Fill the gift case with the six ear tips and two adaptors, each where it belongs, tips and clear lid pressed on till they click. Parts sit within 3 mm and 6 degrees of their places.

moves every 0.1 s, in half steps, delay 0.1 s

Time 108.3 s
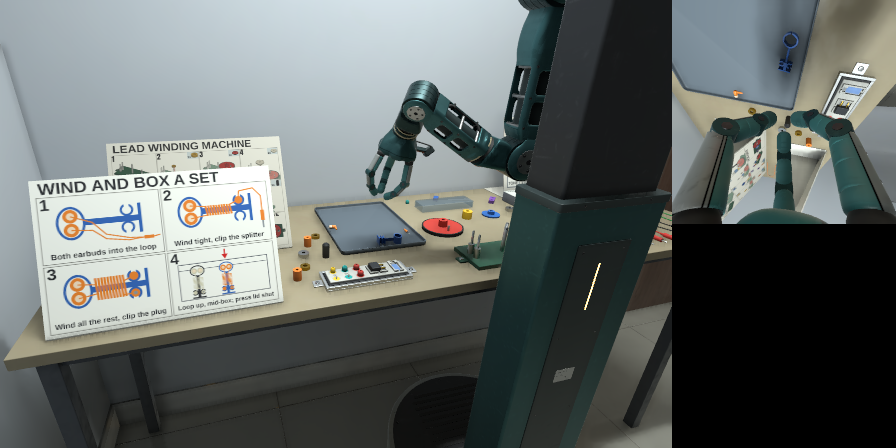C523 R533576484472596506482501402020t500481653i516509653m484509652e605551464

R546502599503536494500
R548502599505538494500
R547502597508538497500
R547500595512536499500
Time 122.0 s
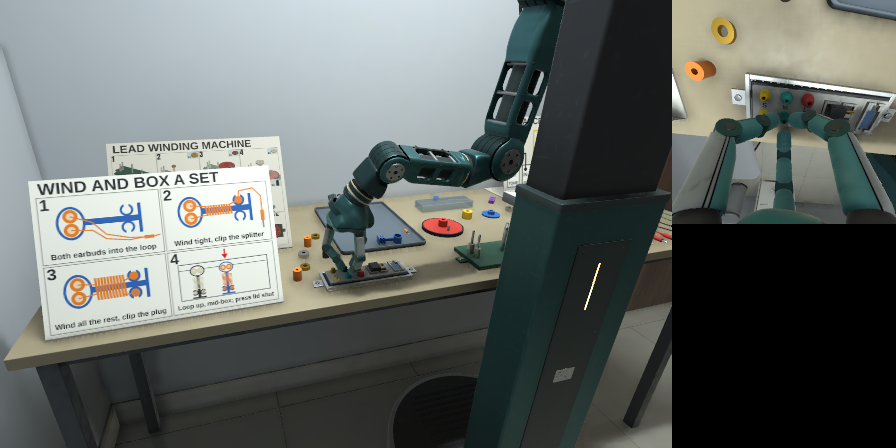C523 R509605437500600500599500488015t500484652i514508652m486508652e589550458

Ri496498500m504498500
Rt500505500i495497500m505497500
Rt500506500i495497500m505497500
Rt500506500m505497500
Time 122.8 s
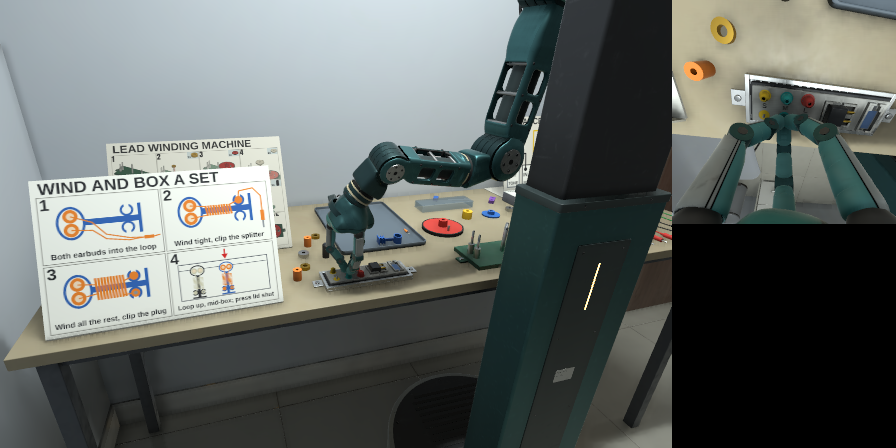C523 R509606437500600500599500488000t500493653i507504654m493504653e589550458

R500510500t500506497i493496496
R502510500t500508496i490494495m510494495
Rt500509496i489494494m511494494
R500510502500500498500t500510495i488493493m512493493
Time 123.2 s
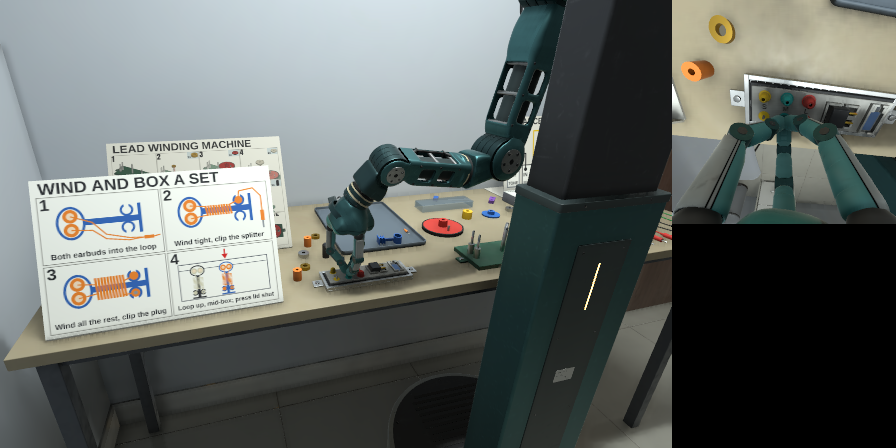C523 R509606436499600500599501488000t500494653i506503653m493504653e589550458

Ri487493492m513493493
R502508500t500511494i486492491m514492492
R502502500t500512493i485491490m515491491
R502494500t500513493i484491490m516491490
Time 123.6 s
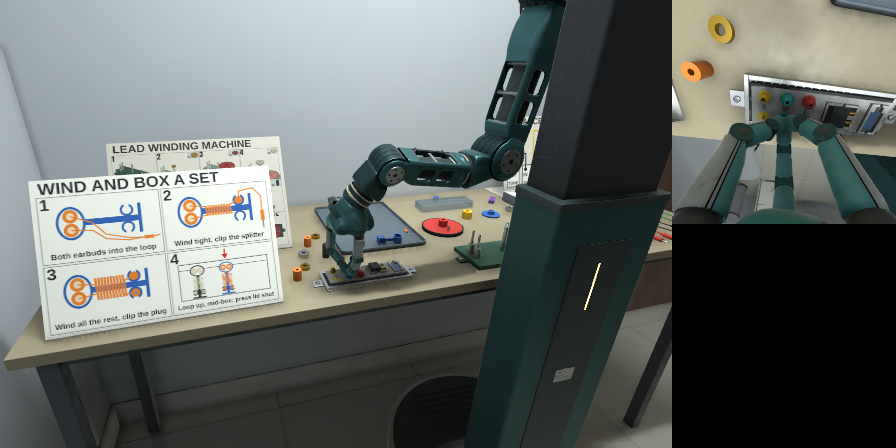C523 R509606436500600500599500488000t500494653i505503653m493504653e589550458

R500480500i484491489m517490489
R500464500500502500500t500513493i483490489
R502438504500510502500t500506495i490494493m510494493
R503416508500520504500t500493498i504502497m497502497
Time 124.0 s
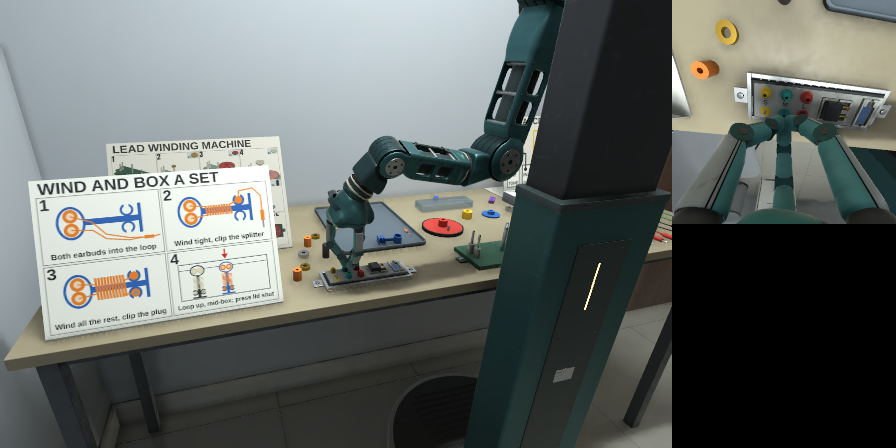C523 R510599437500600500599500486000t500493653i506503653m494504653e589550458

R510406523497530506500t500487499i513508499m487507499
R518408542497536506500t500485500i514508500m487508500
R526426563497540506500
R529448573497540506500
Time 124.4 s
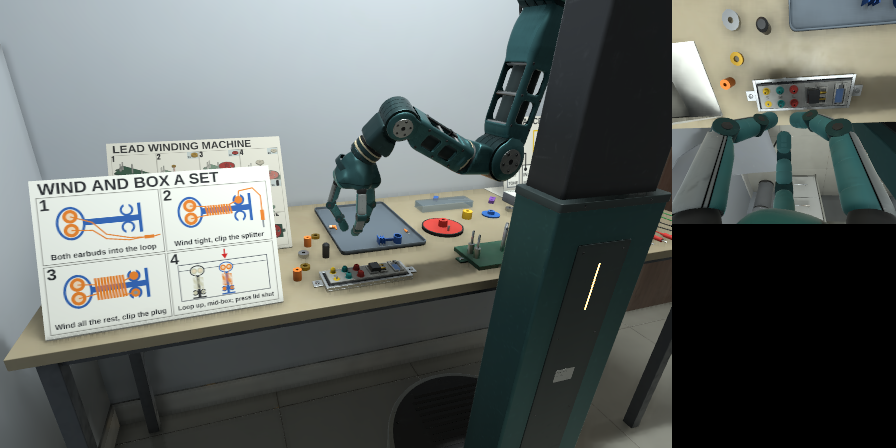C523 R512582443495600498594504466022t500480652i517510652m483510651e589550458

R530470577497540506500m498501501
R530482579500540504500
R530492577500540504500
R529498573500538504500
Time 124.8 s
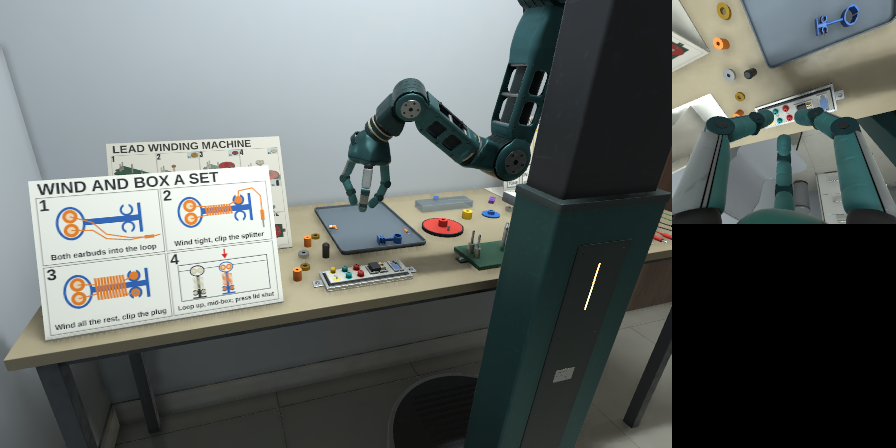C523 R519575461489599499577507437030t500477652i520512652m480512653e596551462

R529500571500538504500
R527500571500540504500
R525500569502540504500
R525500567502540504500
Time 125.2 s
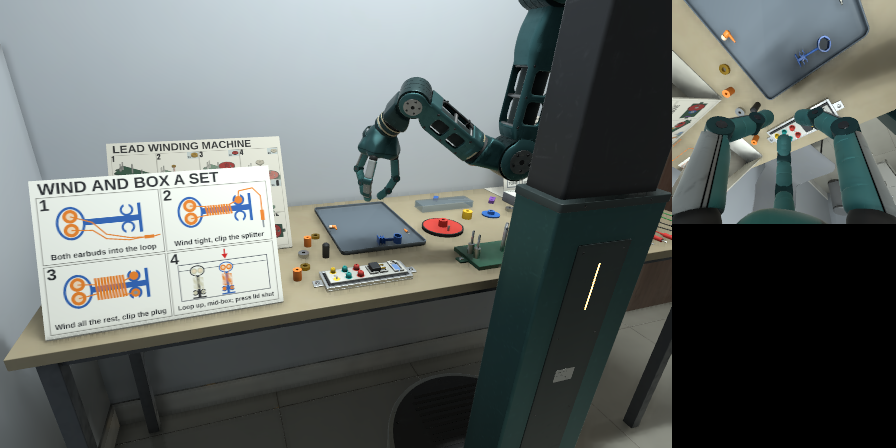C523 R525575476486599501556509418030t500477652i520512652m480512653e601551464

R526500565500540504500
R526500565500540502500
R528500563500538502500
R530500561500538502500
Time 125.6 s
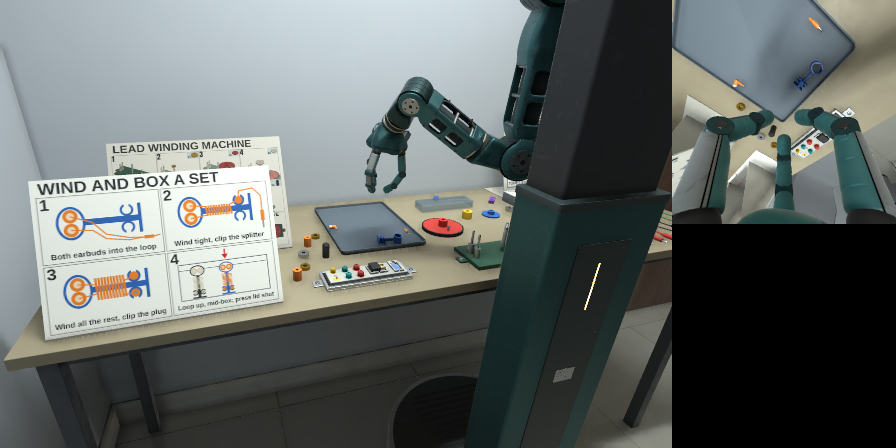C523 R530575490485599505530509405030t500477652i520512652m480512653e603551464

R530500559500540502500
R532500558500540500500
R534500558498540500500
R537500556498540500500
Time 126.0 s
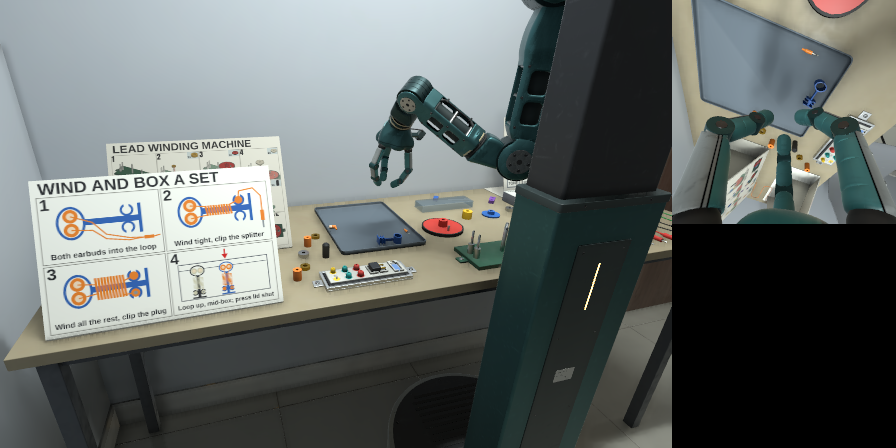C523 R537575501485599507505508400030t500477652i520512652m480512653e602551464

R537500556500540500500
R539500554502538500500
R541500552504538500500
R545500549506540501500
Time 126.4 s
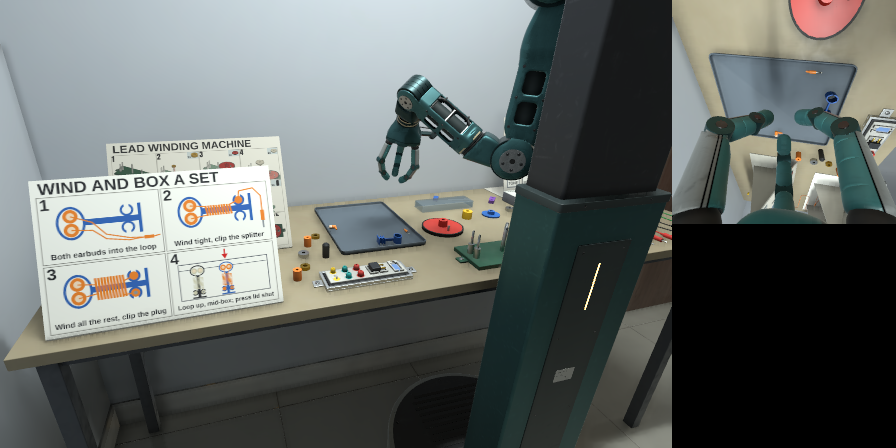C523 R545575512487599511477507403030t500477652i520512652m480512653e601551465

R545500549508540501500
R548500547508538501500
R550500547510538503500
R552500545510538503500
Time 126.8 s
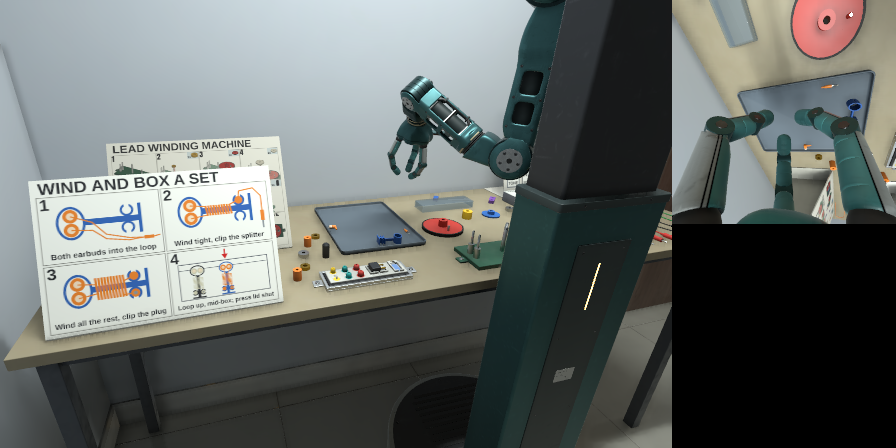C523 R555575523490598519450511414030t500477652i520512652m480512653e601551465

R554502546512538505500
R554502546512538505500
R554506548511538507500
R553510550511538509500
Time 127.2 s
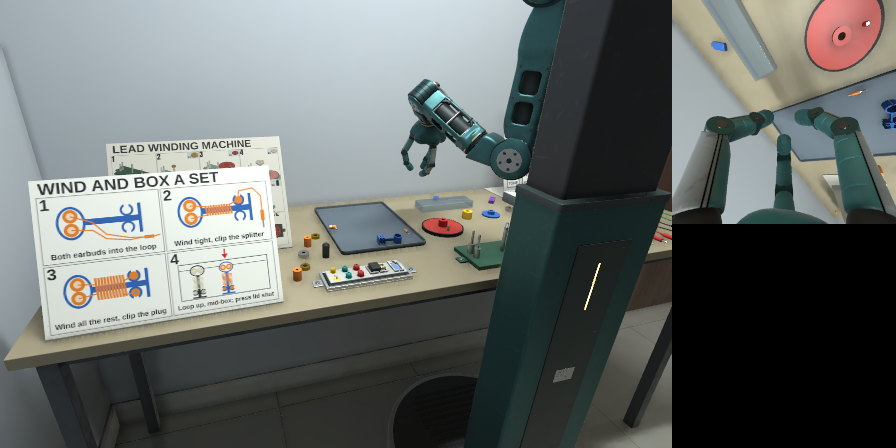C523 R566576533492595529428514432030t500477652i520512652m480512653e603551465

R555516552513536509500
R557520554513536509500
R557528556513536511500
R556536560513534513500
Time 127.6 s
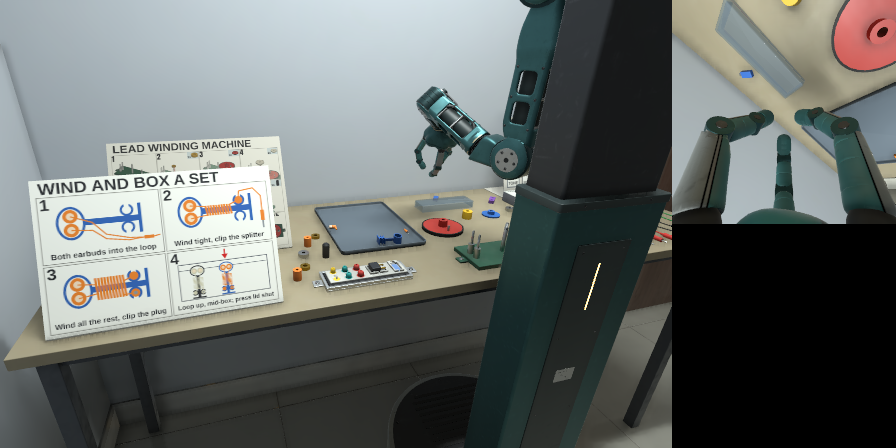C523 R579580546494592540410512458030t500477652i520512652m480512653e603551464

R554548562513534515500
R550558563511532515500
R541558556509526513500
R528548543505518511500
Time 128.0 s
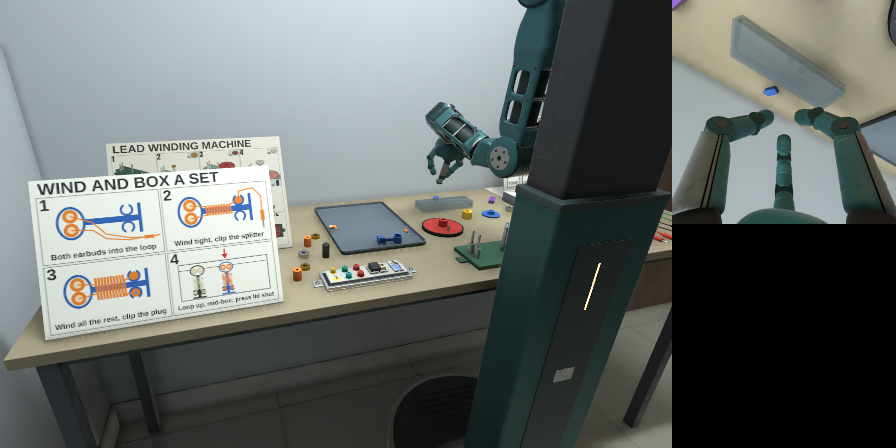C523 R590591559494588548402504480030t500477652i520512652m480512653e602551467

R516532526503512506500
R507516513
R504506504
hold
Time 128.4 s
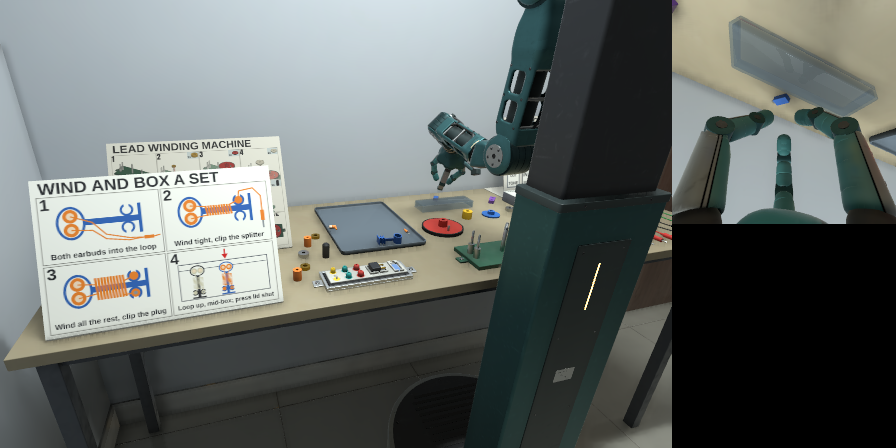C523 R593596562494587549401502485030t500477652i520512652m480512653e601551470

hold
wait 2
R499506510492500499500
R498512520484500498500
R495516530474500497500
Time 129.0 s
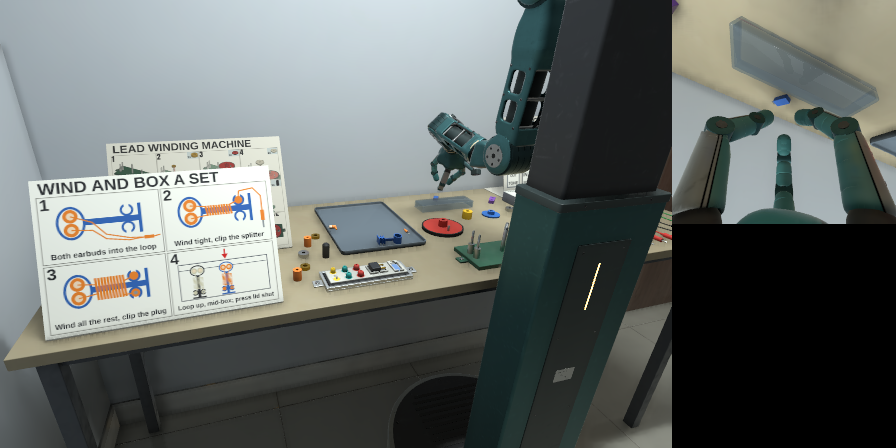C523 R593597564494589546401502485030t500477652i520512652m480512653e600551474

R495520532466500497500
R497520532464500494500
R497522526464500494500
R498526522464500494500
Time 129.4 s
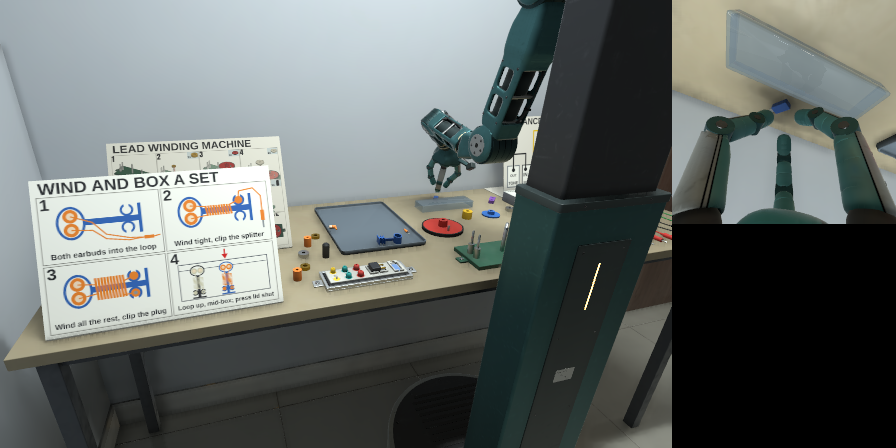C523 R592601569497597524401501485030t500477652i520512652m480512653e595546491

R498532520464500496500
R499538514472500497500
R499540508482500498500
R500530502
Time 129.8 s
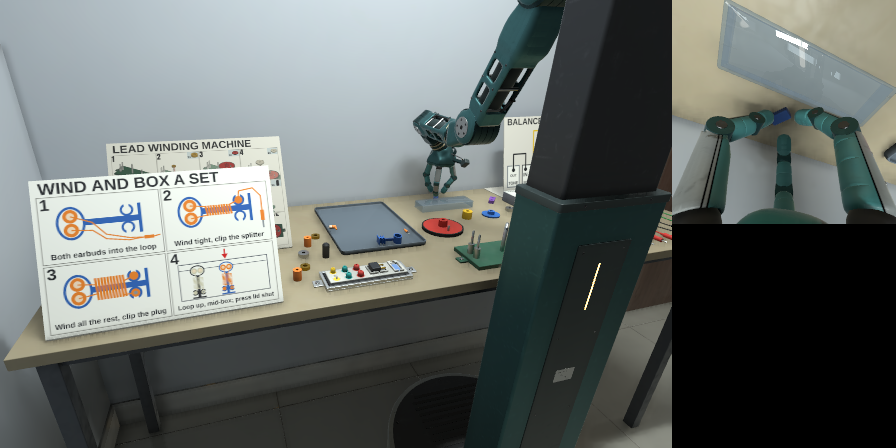C523 R592609572500600502401500484030t500477652i520512652m480512653e592539507

R500516500
hold
hold
hold
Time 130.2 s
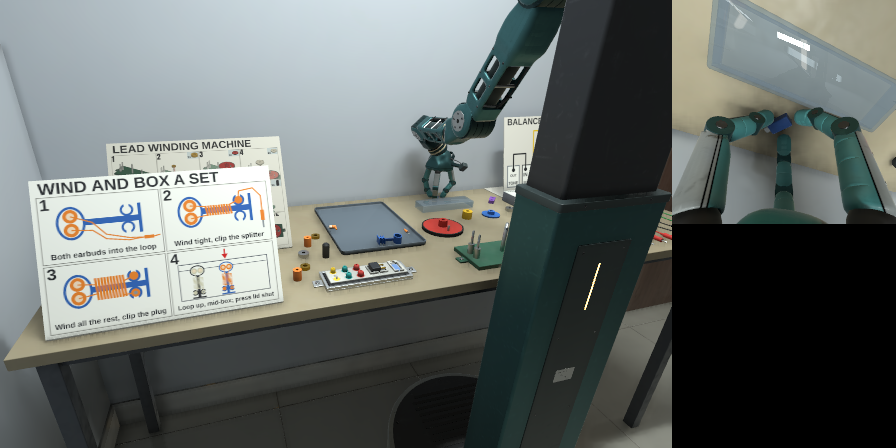C523 R592611572499600500401499484029t500477652i520511652m480512653e591538508

Rt500502501i499499501m503498500
Rt500504501i497498501m505497500
Rt500505500i496498500
Rt500506500i495497500m505497500
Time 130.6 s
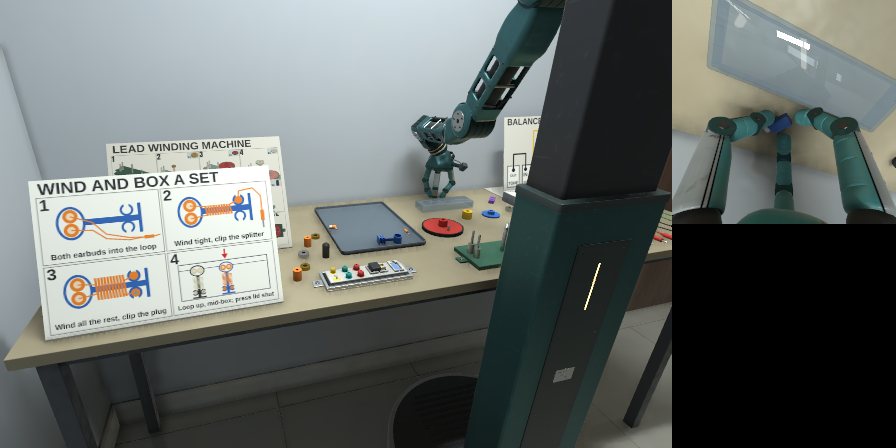C523 R591611572499600499401499484027t500479653i520511653m482510653e591538508

Rt500506500i495497500m505497500
Rt500505500i496497500m505497500
Rt500500499i495497499m500500499
Rt500502499i498499500m503498499
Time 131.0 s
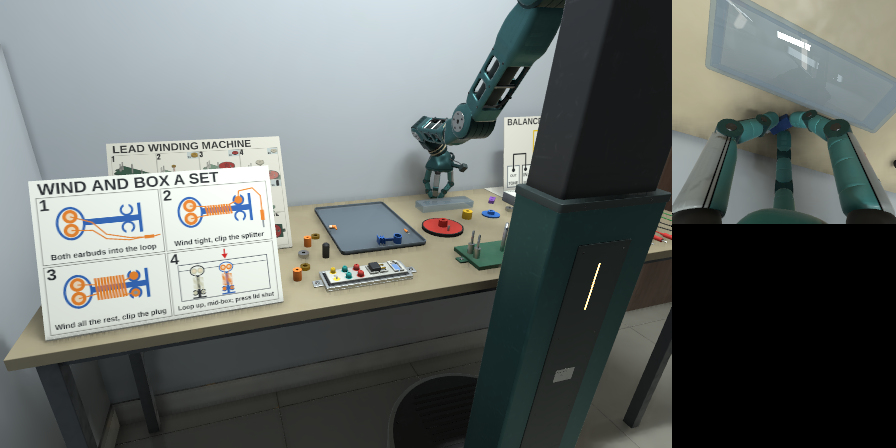C523 R592612572500600500401500485016t500484654i514508653m485508654e591538508

Rt500505498i497498498m506497497
hold
hold
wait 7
R500488500
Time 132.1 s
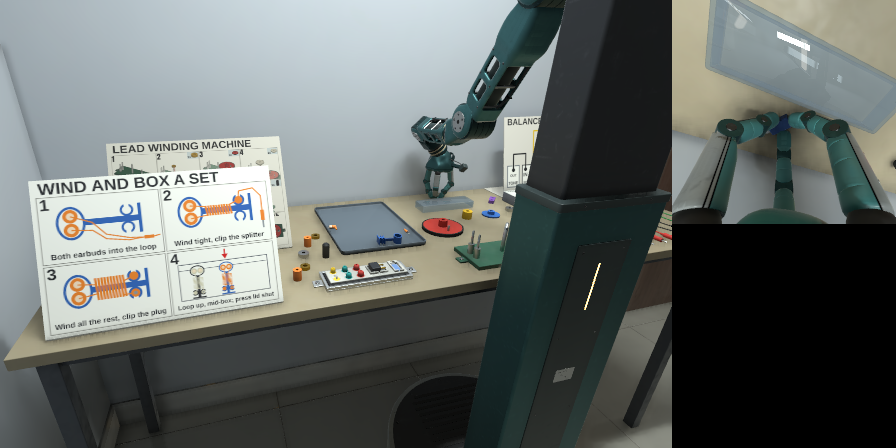C523 R592612572500600500401500484015t500484653i513508652m486508653e591538507

R498472500500498500500
R496446498504492502500
R491424493509486507500
R477416486515478512500
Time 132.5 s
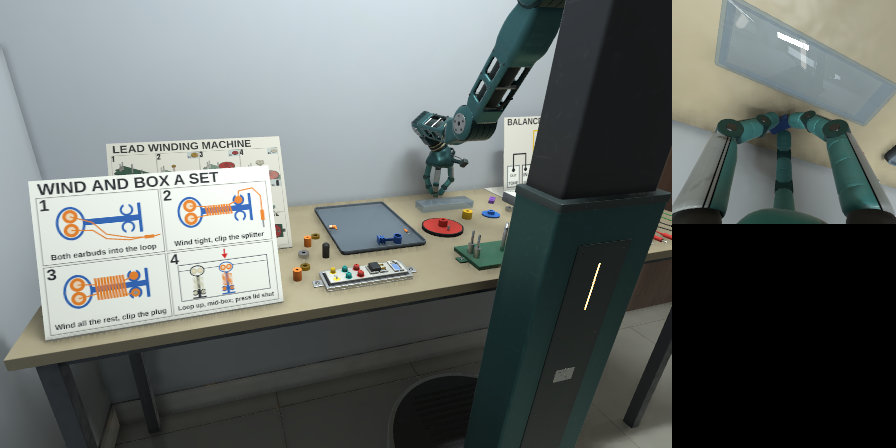C523 R591604572498600502402499481015t500484653i513507652m486508653e593541502

R462424480519474512500
R450438475521472510500
R444452472521470510500
R442462472521470510500
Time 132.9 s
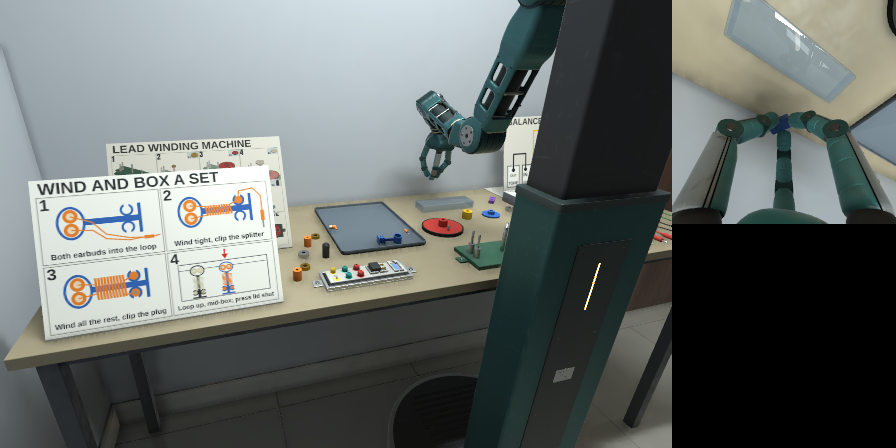C523 R582589568489598515407496463015t500484653i513507652m486508653e594546490

R442470472521472510500
R441476472523472510500
R441480472525472509500i498499499m505496497
R441480470525474507500m505496498
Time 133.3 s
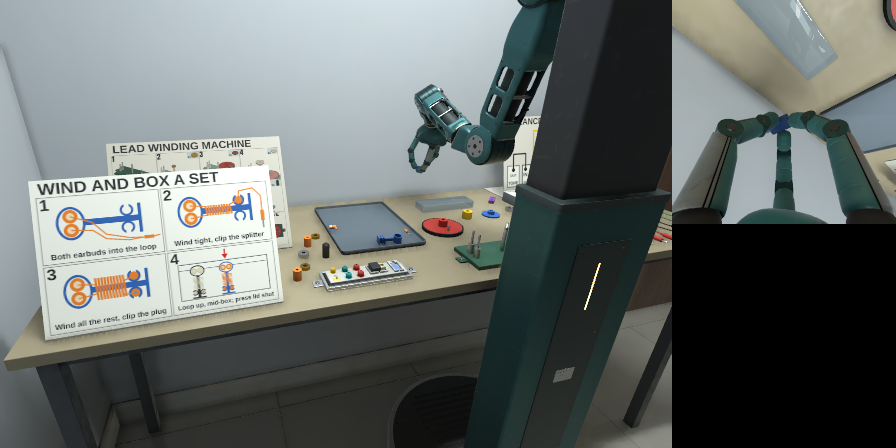C523 R570583563478594528418498443015t500484653i513507652m486508653e596550479

R439482470525474507500m505496498
R435484469527474507500m505496498
R433486469528476505500m505496497
R427486465528476503500m505496497
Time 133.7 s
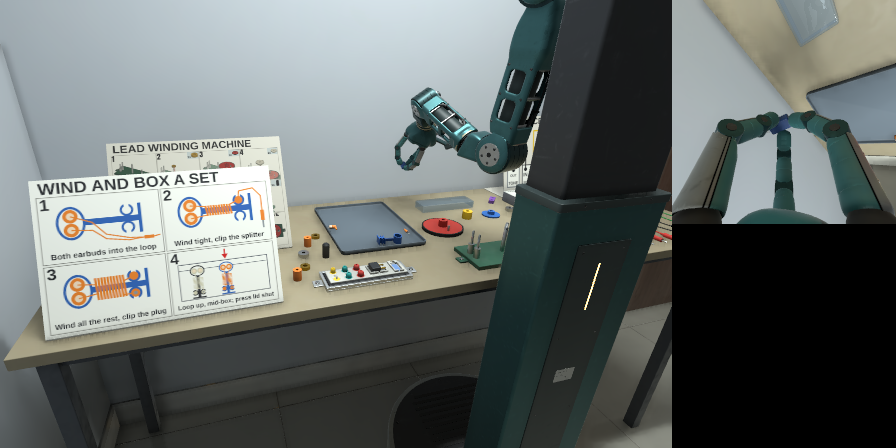C523 R556579557469586540429507430015t500484653i513508652m486508654e599551469

R423490464526476503500m505496497
R431496467522482502500m505496498
R442500474516488502500m505496498
R464500482510492501500m505496498
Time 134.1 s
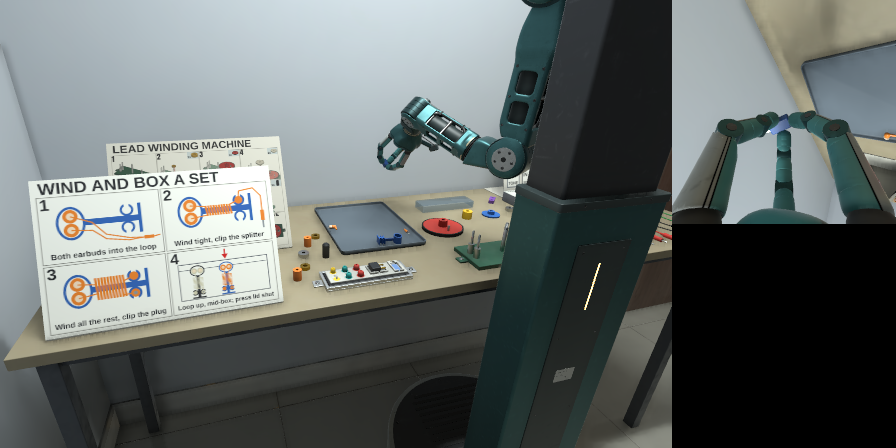C523 R541577550462578550440520423015t500484653i513508652m486508653e601551466

R481500492m505496497
Rm505496497
R498500500m505496497
Rm505496498
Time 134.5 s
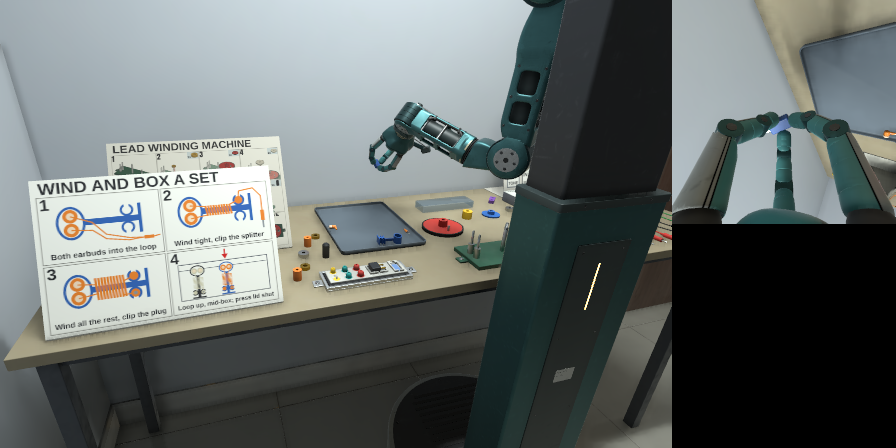C523 R537577548460576551442522422015t500484653i513508652m486508653e601551466

Rm505496498
Rm505496498
Rm505496497 B494500501
Rm505496497 B485500502
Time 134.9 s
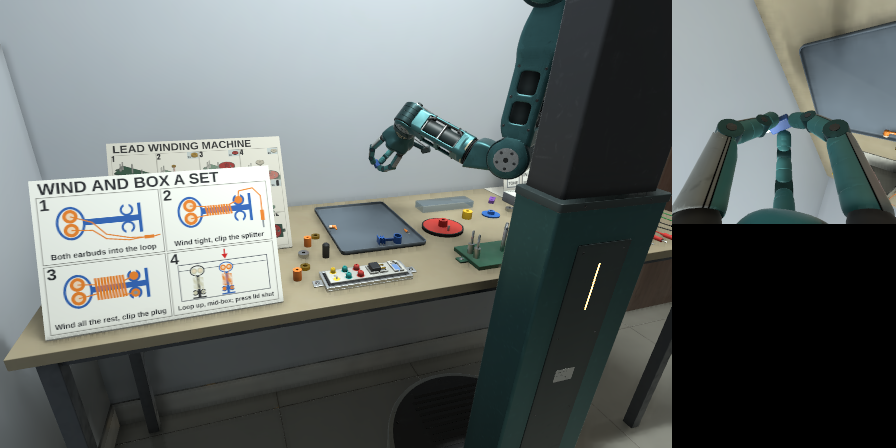C523 R537577548460576551442522422015t500484653i513508652m486508654e601551465

Rm505496497 B473500501
Rm505496497 B463500499
Rm505496498 B454501500
Rm505496498 B446501502
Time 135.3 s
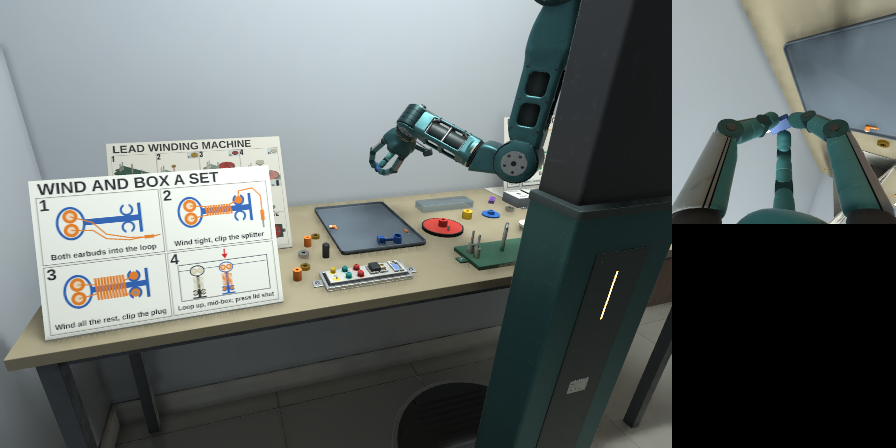C523 R538577535459576550444522420015t500484653i513508652m486508653e604551451

Rm505496498 B439501504
Rm505496497 B434501507
Rm505496497 B431501508
Rm505496497 B430501510
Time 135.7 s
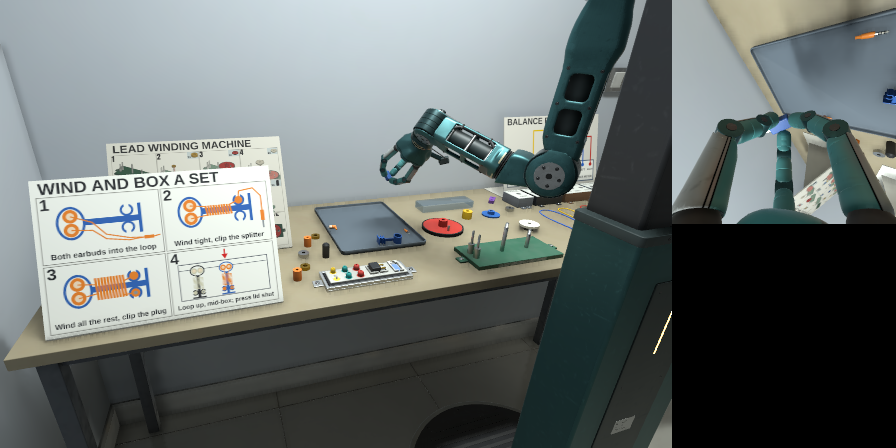C523 R543577509458576549445522419015t500484653i513508652m486508653e612551425

Rm505496498 B432500511
Rm505496498 B434500512
Rm505496498 B439500510
Rm505496497 B445501508
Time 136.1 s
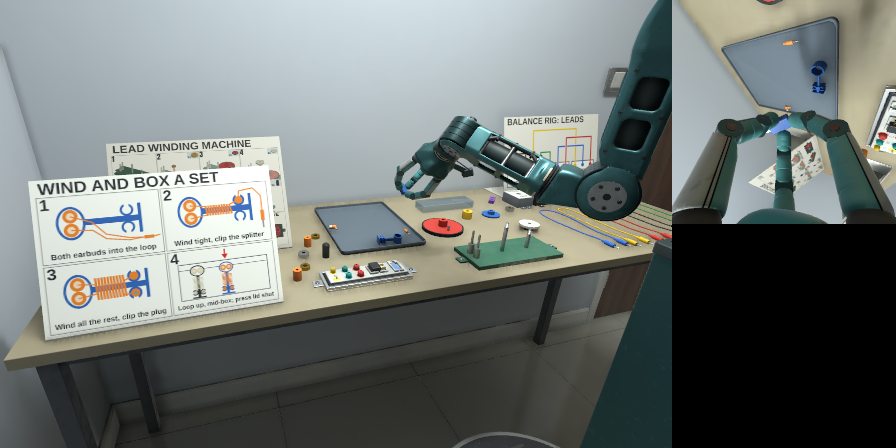C523 R549576479456576548448522418015t500484653i513508652m486508654e620551398

Rm505496497 B453501508
Rm505496497 B462501508
B472501508
B483501505
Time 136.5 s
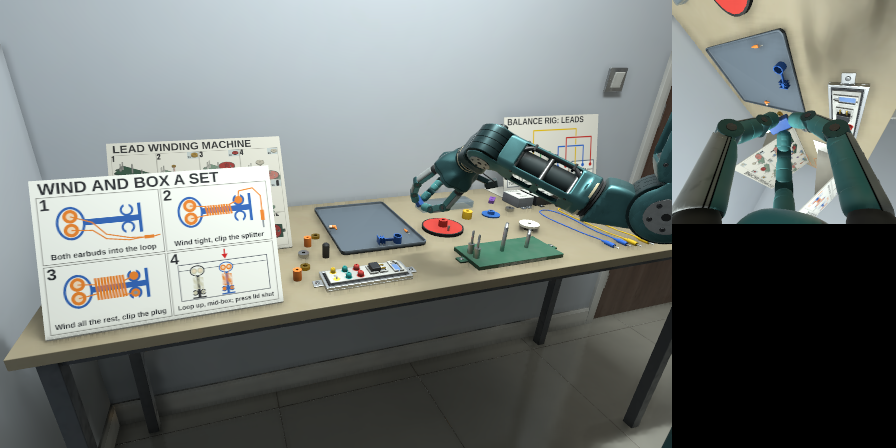C523 R553576461456576547449522417015t500484653i513508652m486508653e624551385

hold
Rm505496498
Rm505496498
Rm505496498
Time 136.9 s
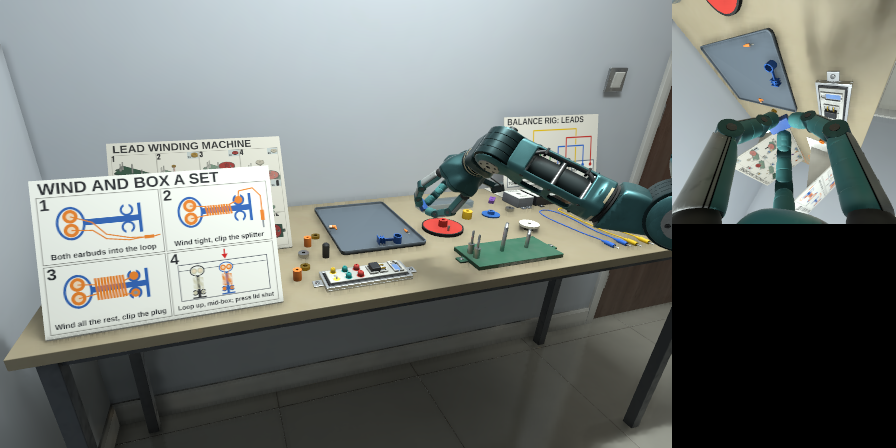C523 R554577457455576547450522416015t500484653i513508652m486508653e625551381

Rm505496497
Rm505496497
Rm505496497
hold
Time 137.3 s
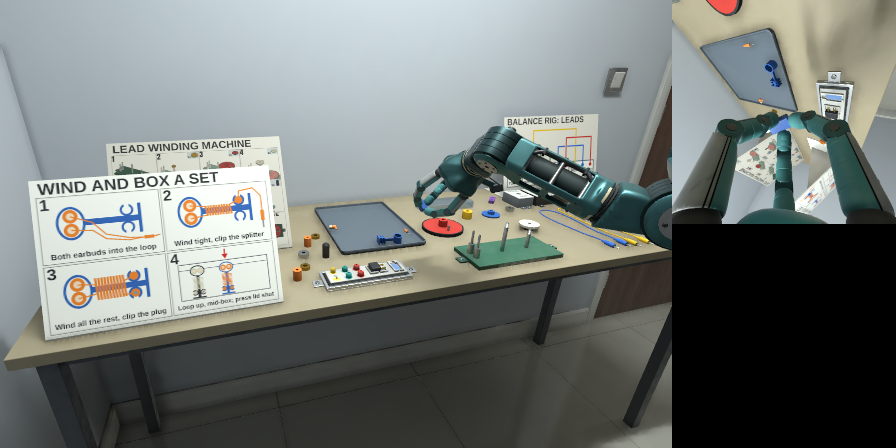C523 R554576456455576547450522416015t500484653i513508652m486508653e625551381

hold
hold
R493510493500502502500m505496498 B500500500
R485524486498504504500m505496498
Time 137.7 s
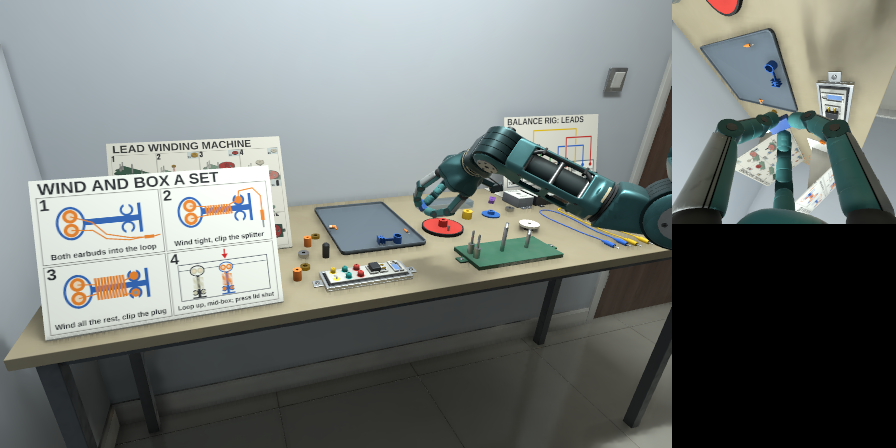C523 R554577457455576547450522416015t500484653i513508652m486508653e625551381

R472544479491508511500m505496498
R462558474482512516500m505496497
R460558474477514512500m505496497
R466548478472512503500m505496497
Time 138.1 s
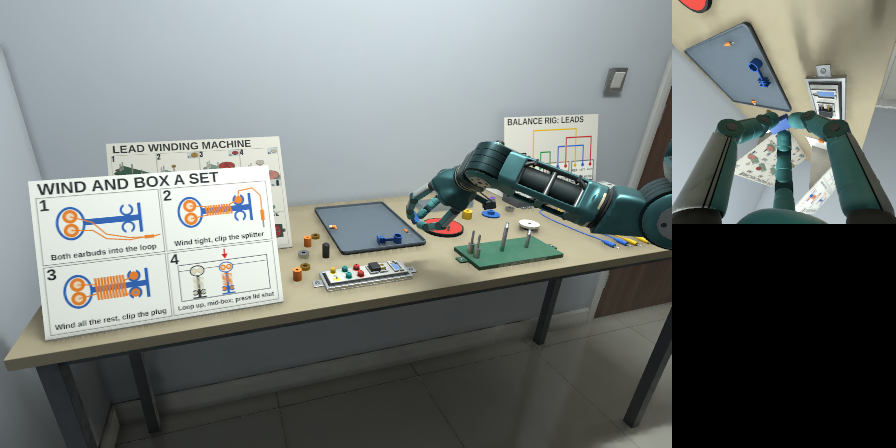C523 R547587452452576544443510419015t500484653i513508652m486508653e622551382

R477534486467508493500
R485522492465504486500
R486516495466502482500
R488516497466502478500m505496498
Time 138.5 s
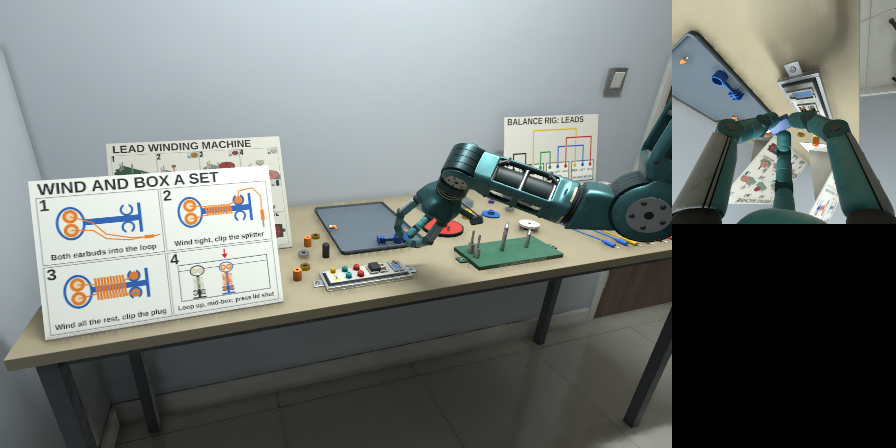C523 R543594449458587527438495422015t500484653i513508652m486508653e612549388

R488516497466502477500m505496498
R488516497468502477500m505496498
R488516497468500479500m505496497
R488518497468500479500m505496497
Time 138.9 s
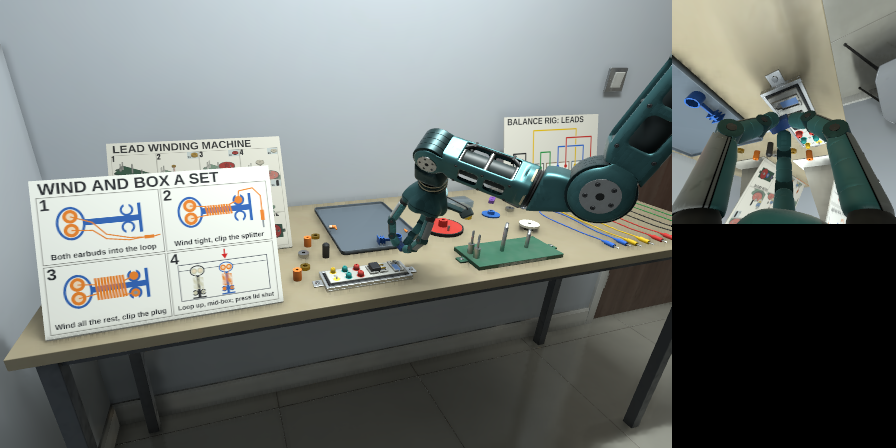C523 R540598447474596506436487425015t500484653i513508652m486508654e599544397

R488524495474502479500m505496497
R488528495480502482500
R492524495487500491500
R498514500496500498500
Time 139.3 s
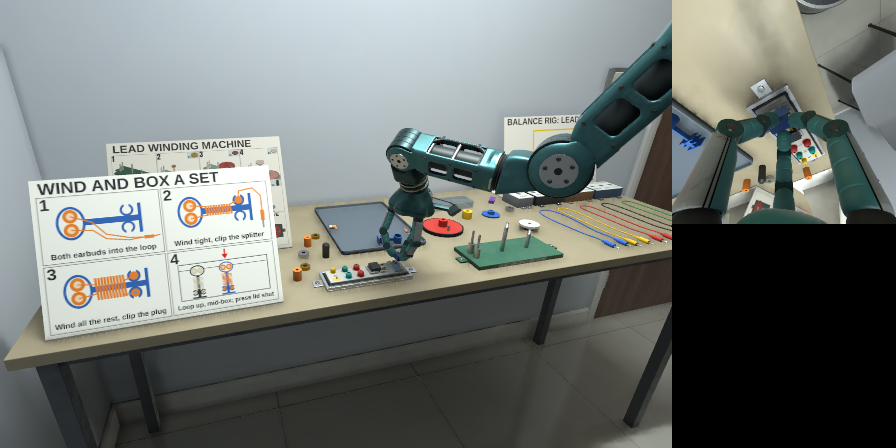C523 R539602446486598489433482428015t500484653i513508652m486508653e590539403

R502508500m505496498
Rm505496498
Rm505496498
Rm505496497
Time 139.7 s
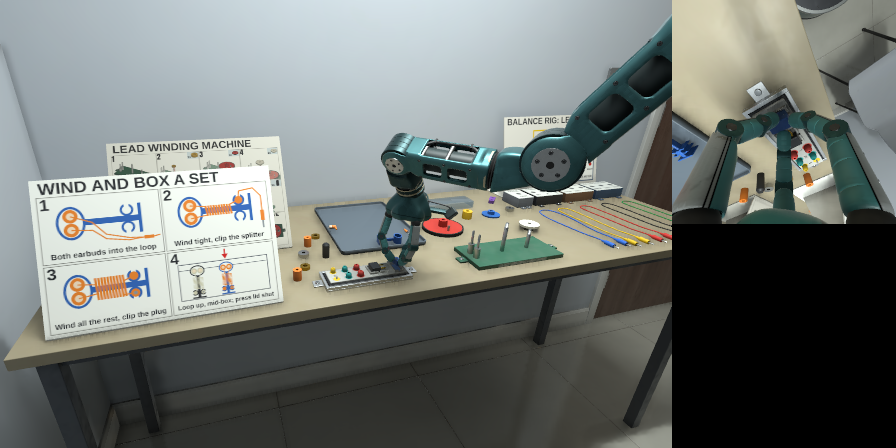C523 R538604446487598487433482428015t500484653i513508652m486508654e589538404

Rm505496497
Rm505496497
hold
hold
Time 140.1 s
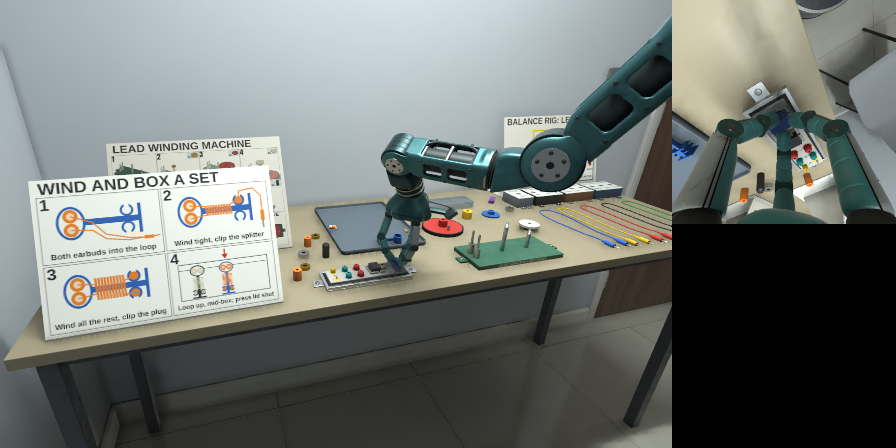C523 R538604446487598488433482428015t500484653i513508652m486508653e589538404

R498502500500498500500m505496498
R498504502500496500500m505496498
R498506502m505496498
R500506500m505496497
R500504500m505496497
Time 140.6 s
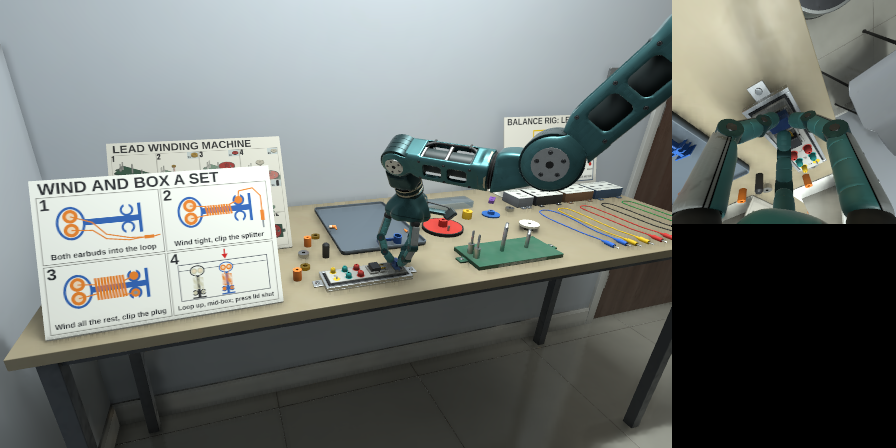C523 R538605446487598487434482427015t500484653i513508652m486508654e589537405

R500502500m505496497
R502502504
R503502506500500498500
R500502502507500493500
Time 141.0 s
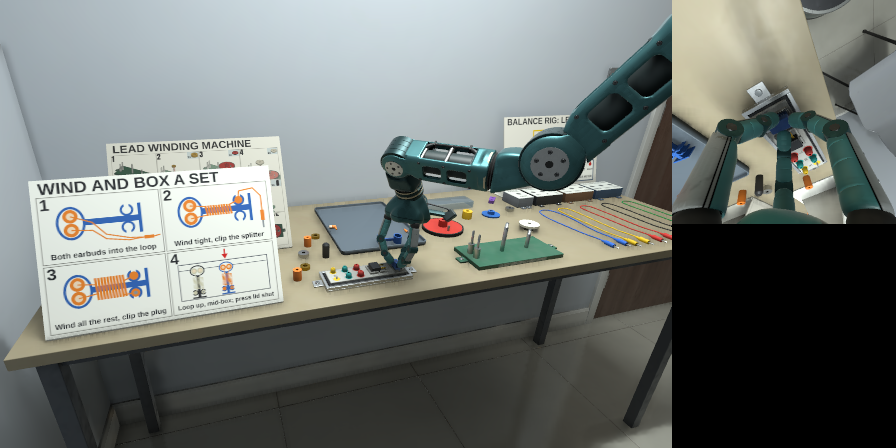C523 R538606446487598487434482427015t500484653i513508652m486508653e589537405

R496502498516500485500
R494504495518500482500m505496498
R494504495516500483500t500504498i499499499m504497498
R496502498511500491500t500501500i499500500m501499500
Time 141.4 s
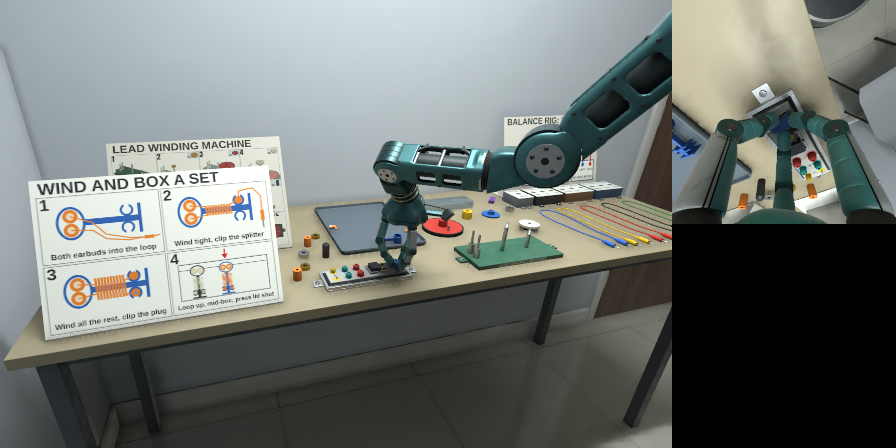C523 R538607446497600497433496426015t500484653i513508652m486508653e584535403

R498500498504500496500t500499500i501500500m499500500
R502500500t500498500i501501500m499501500
Rt500498500i502501500m498501500
Rt500497500i503502500
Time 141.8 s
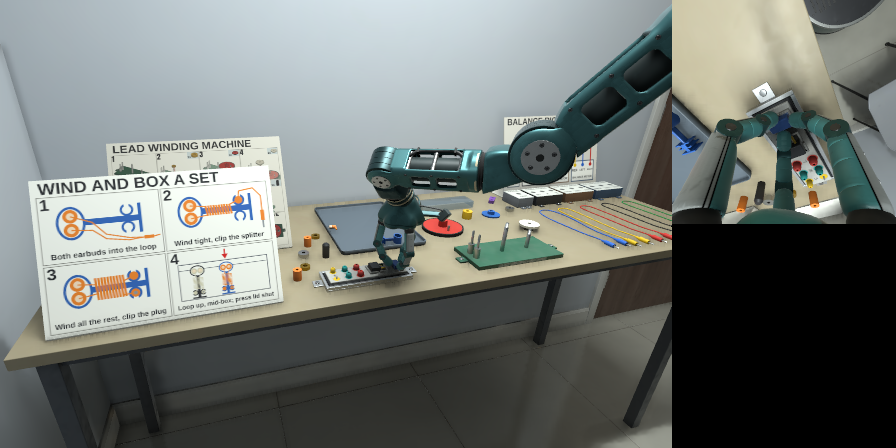C523 R538607446500600500433500426018t500483654i514508652m484509654e583534403

Rt500495499i505503500m496503499
hold
hold
Rm499501500
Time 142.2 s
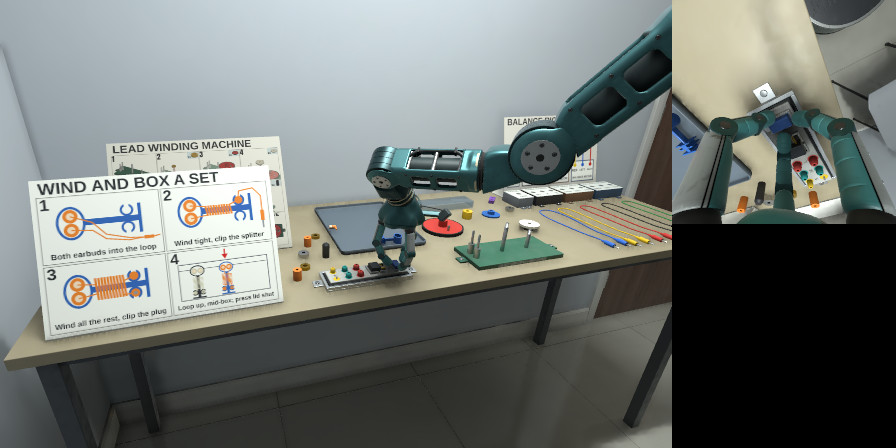C523 R538607446500600500433500426027t500478653i518511652m481511653e583534403

hold
hold
R500488500
R502472500t500498500i503502500m498501500
R510446501504498502500t500492500i508504500m493504500
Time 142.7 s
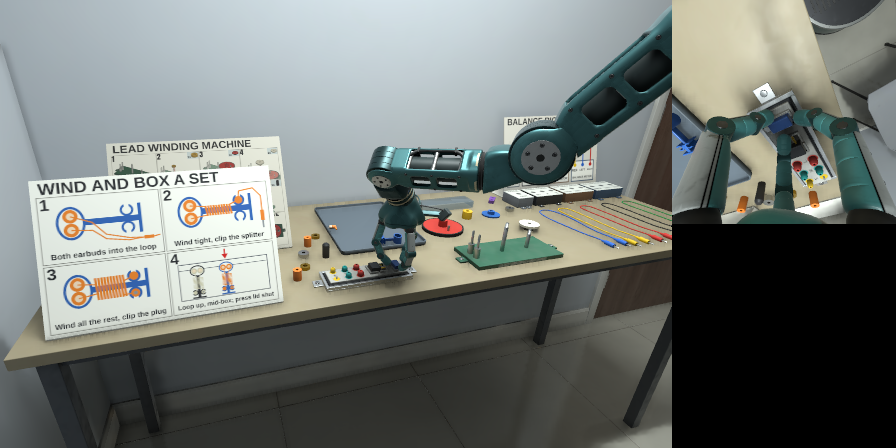C523 R538605446500600500433500426029t500477652i519511652m480511653e584535403

R522426502506498505500t500487500i512507500m488507500
R538412506509496507500t500483500i515509500m485509500
R551410509513494507500t500482500i516509500m484509500
R561412508517494510500t500482500i516510500m484509500
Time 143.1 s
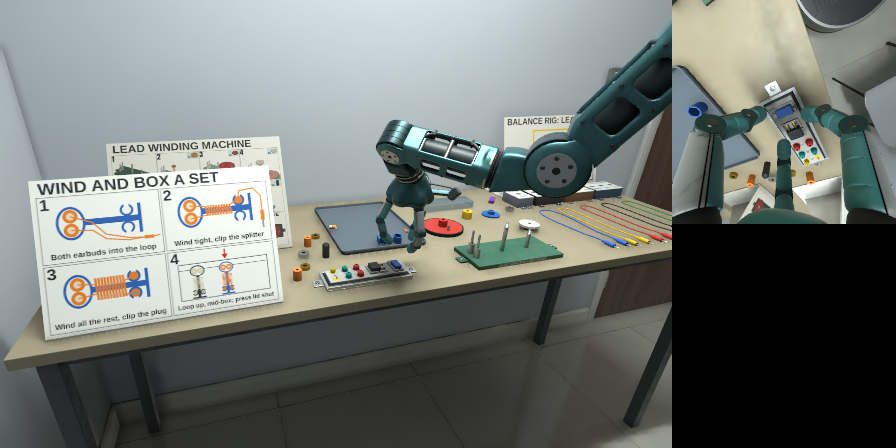C523 R543589447496600505435502424058t500462653i532519653m468519653e593541398

R567416509517494510500t500484500i515509500m485509500
R573420511517494510500t500489500
R577424514519494510500
R581432514517494510500
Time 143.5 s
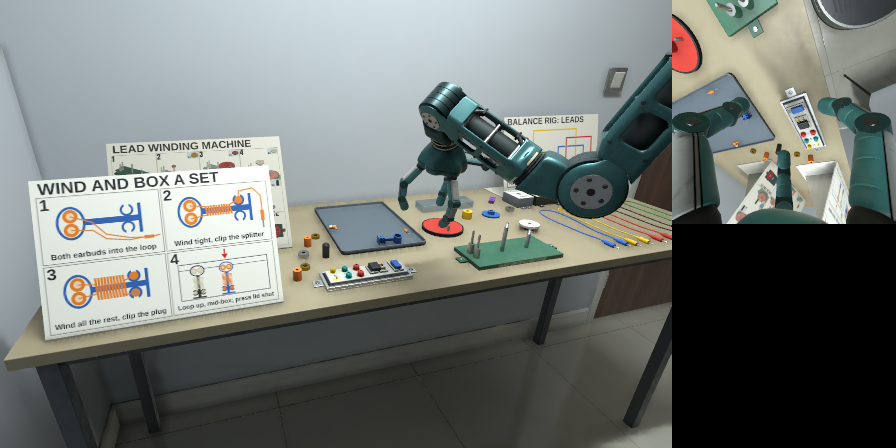C523 R557572449488598518438506422095t500444653i548528653m452528653e605547394

R583444514515494508500
R575464514512496505500
R561484512508498503500
R539496508504498500500
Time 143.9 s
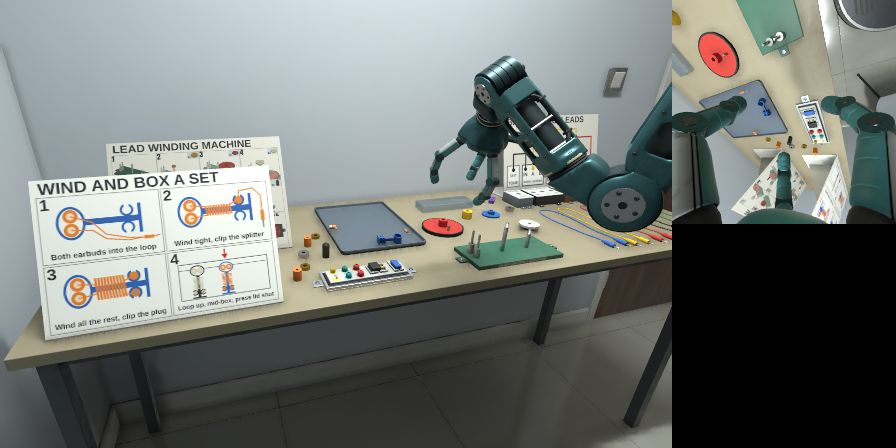C523 R573562452481595527440510421097t500443653i549528653m451528653e615550390

R520498504504500500500
R506500503502500500500
hold
R500500500
